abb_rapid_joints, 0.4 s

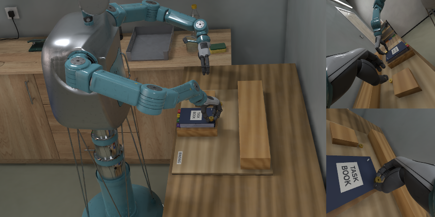R joints 84 25 -110 92 47 -40 56, 508 -41 933, 0 0 -100, 81 58 0, 17, tips 15 31 124, 24 63 125, 7 62 126. L joints 61 59 -72 85 132 -53 -79, 475 235 1002, 7 -33 -94, -19 92 -34, 21, tips 15 -29 124, 24 -65 126, 6 -65 125. Torso joints 401. Base. Camera 599 -1634 2138, -15 80 -58, 99 11 -10
T_ROB_R: MoveAbsJ [84.4,24.9,-110.4,92.1,47.0,-39.5,55.7], vmax, fine, tool0;
T_ROB_R: g_MoveTo 16.6;
T_ROB_R: Set_thumb [15.2,30.8,124.3];
T_ROB_R: Set_index [24.0,62.9,125.1];
T_ROB_R: Set_middle [6.6,61.9,125.6];
T_ROB_L: MoveAbsJ [61.3,59.2,-72.1,84.6,132.0,-53.5,-79.4], vmax, fine, tool0;
T_ROB_L: g_MoveTo 21.0;
T_ROB_L: Set_thumb [14.9,-28.6,124.0];
T_ROB_L: Set_index [24.0,-64.6,125.7];
T_ROB_L: Set_middle [6.2,-64.6,125.1];
Set_torso [401.3];
Set_base [0.0,0.0,0.0];

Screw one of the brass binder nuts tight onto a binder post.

T_ROB_R: MoveAbsJ [76.4,15.0,-100.9,90.5,34.7,-78.9,99.8], vmax, fine, tool0;
T_ROB_R: g_MoveTo 0.0;
T_ROB_R: Set_thumb [16.5,44.4,119.8];
T_ROB_R: Set_index [23.0,54.4,123.0];
T_ROB_R: Set_middle [5.6,54.2,121.7];
T_ROB_L: g_MoveTo 21.3;
T_ROB_L: Set_thumb [15.0,-28.4,124.0];
T_ROB_L: Set_index [23.3,-65.0,125.7];
T_ROB_L: Set_middle [6.1,-64.2,125.0];
Set_base [0.0,0.1,0.0];
